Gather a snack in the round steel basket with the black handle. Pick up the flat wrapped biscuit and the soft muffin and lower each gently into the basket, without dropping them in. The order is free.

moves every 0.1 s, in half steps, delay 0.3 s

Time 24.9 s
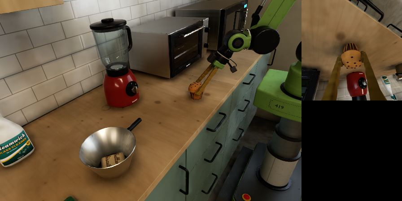C532 R542613446444583502497500400059e659453441

R444458433499492502500
R439460429499492502500
R440460428499492502500
R440460428499490502500
R440460428499490502500
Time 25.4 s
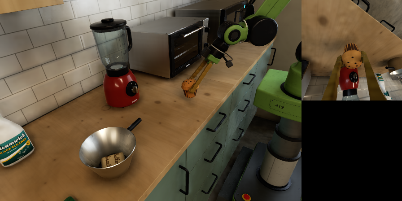C532 R529602432444583500501500400059e662453440

R440460428499490502500
R439462429496490502500
R439464429496490502500
R440466428499490502500
R439472426499490502500
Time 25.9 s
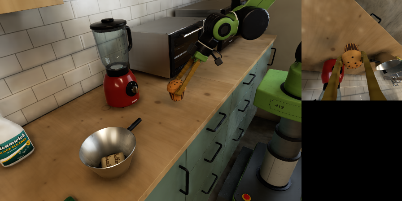C532 R512591411445583496509501400059e655453438

R437478425499490502500
R436484424499490502500
R436490424499490502500
R434496426497492500500
R436498424497492500500
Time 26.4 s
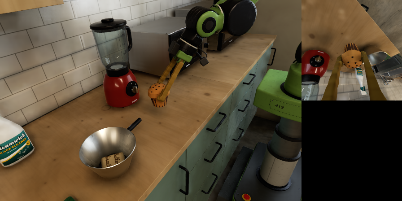C532 R494584390445583491518501402059e642455433

R437500425499492502500
R436502427499492502500
R441504433499492502500
R449506440499494502500
R461504456
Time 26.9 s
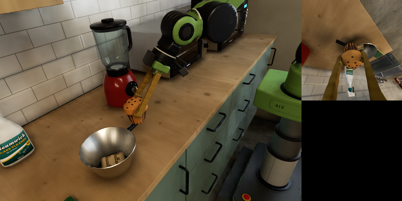C532 R475584369446583486525500403059e624462423

R475506474499498502500
R488502490
hold
hold
hold
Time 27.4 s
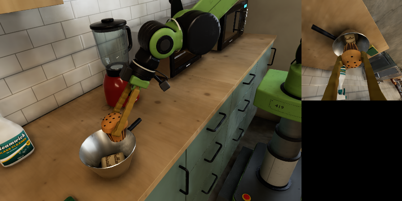C532 R463586356447583484529500404059e614467418

hold
hold
R502496501
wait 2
R491508498
R480522496
R475542495
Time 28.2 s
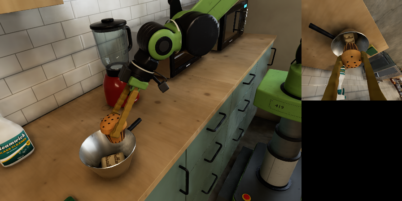C532 R463586356446583484529500404059e615467418

R477554497
R481560498
R488558498
R494542501
R497530500
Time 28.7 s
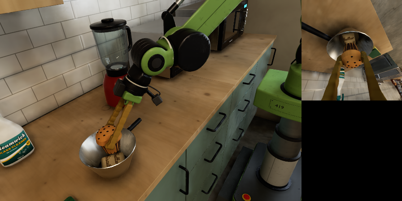C532 R457599354446583484529500404059e605473414

R497522500
R499516502
R500508503
hold
hold
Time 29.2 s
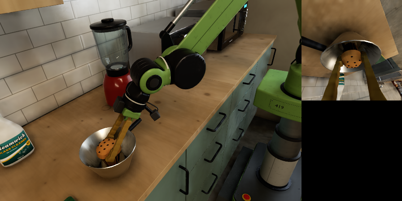C532 R456608354446583484529500404059e599477412

R502498501499500502526
hold
hold
hold
hold
hold
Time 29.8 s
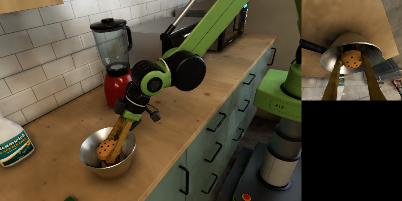C532 R456608354446582484529500404066e599477412

R500494503
R505482504
R512466505
R518450507
R521436509500500500503
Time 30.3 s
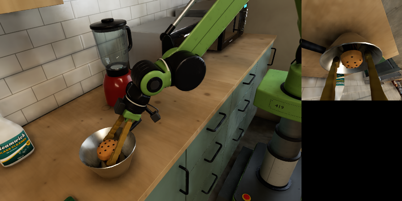C532 R456608354446582484529500404085e600476412

R531426513
R543420514500500500508
R552424519
R556430520500500500503
R554438519
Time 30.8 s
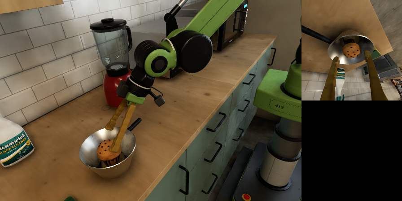C532 R462592356446583484529500404090e613467417

R550450518
R538464513
R526474509
R512486505
hold
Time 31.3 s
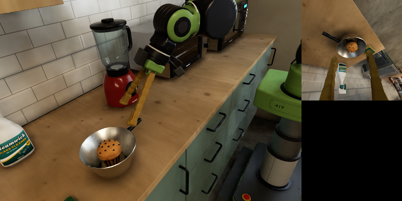C532 R477576360446583484529500404096e630459424

R500498503
hold
hold
hold
hold
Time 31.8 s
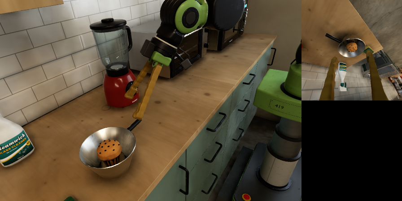C532 R479573361446583484529500404096e632459425

hold
hold
hold
hold
hold
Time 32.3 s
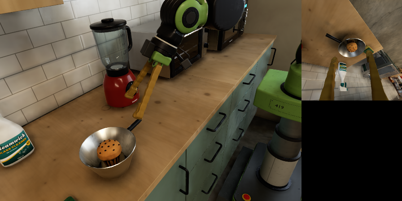C532 R479573361446583484529500404096e632459425

hold
hold
hold
hold
hold
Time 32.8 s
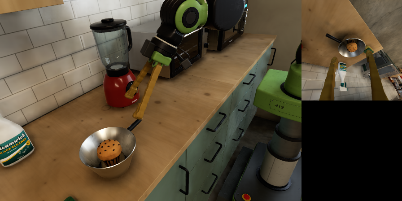C532 R479573361446583484529500404096e632459425

done
